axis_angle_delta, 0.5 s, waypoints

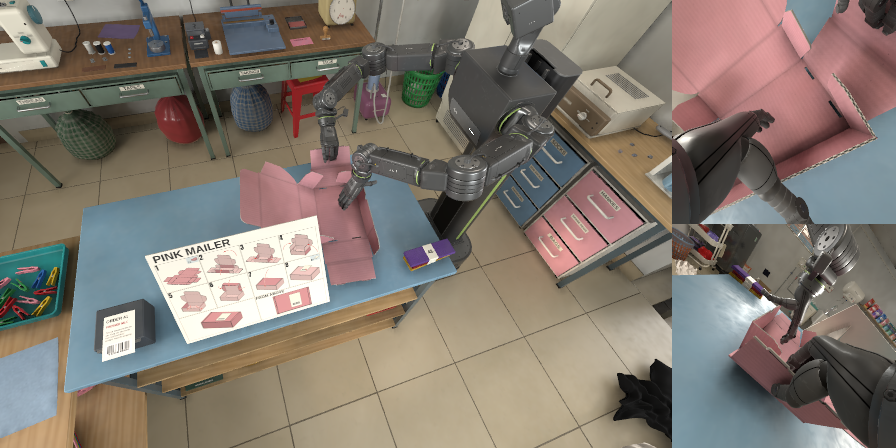R 575 -88 906, 3 22 -98, 12 97 22, 0, tips 13 31 104, 17 42 105, 4 42 105, -11 41 102, -23 73 92. L 530 88 885, -51 -3 -86, -86 -5 51, 81, tips 13 31 89, 17 -110 90, 4 -110 91, -11 -111 88, -26 -105 69. Base. Camera 870 713 1777, -21 -50 -84, -95 30 6

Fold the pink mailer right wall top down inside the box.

right position: -0.3 -1.4 0.0; rotation: 0.03 0.08 1.00 0.8; thumb: 0.2 1.9 -0.8; index: 0.0 -0.9 -0.4; middle: 0.0 -0.5 -0.2; ring: 0.1 -0.4 -0.2; little: 0.0 0.1 0.0
left position: -0.3 -0.7 -0.1; rotation: 0.03 0.91 0.40 0.6; thumb: 0.0 0.0 0.0; index: 0.0 0.0 0.0; middle: 0.0 0.0 0.0; ring: 0.1 0.0 0.0; little: 0.0 0.0 0.0
base: 0.0 0.0 0.0
